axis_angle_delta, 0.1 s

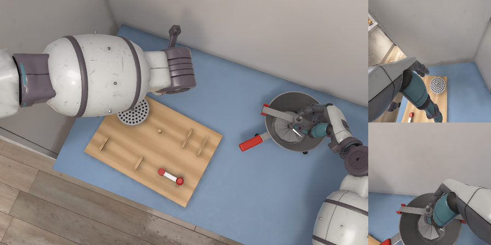R 919 -415 155, -5 61 -79, 100 6 -2, 9, tips 21 37 153, 23 80 154, 9 55 80. L 769 23 289, 25 -7 -97, 46 -87 18, 119, tips 21 14 152, 30 -130 154, 6 -130 154. Base. Camera 505 -221 1156, 24 12 -96, 45 -89 0

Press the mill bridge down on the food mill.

right position: 0.0 0.0 0.1; rotation: 0.44 -0.82 0.37 0.1; gripper: 0.0; thumb: 0.0 0.4 -0.1; index: 0.1 -0.4 -0.1; middle: 0.0 0.1 -0.1
left position: -0.1 0.0 0.0
base: 0.0 0.0 0.0
